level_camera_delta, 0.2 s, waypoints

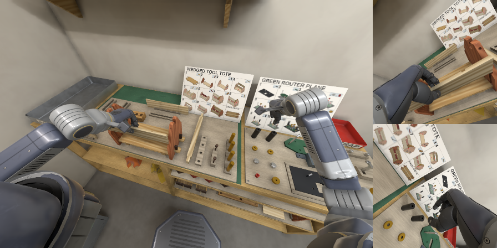R 398 412 392, 35 94 3, 11 -7 99, 11, tips 15 29 124, 15 66 125, 7 43 74, -10 40 66, -21 39 59. L -229 416 338, 4 99 13, -19 13 -97, 5, tips 14 -36 125, 25 -55 126, 6 -56 125, -10 -43 56, -22 -42 51. Base. Head 9 49. Camera 624, 0 75 66, 100 0 0

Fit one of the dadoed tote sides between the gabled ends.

R501500500500500500499t500500500i499500500m500500500l500500500 L501500504500504500495t503481493i498510496m499507496r500501500l501500501 B500500500
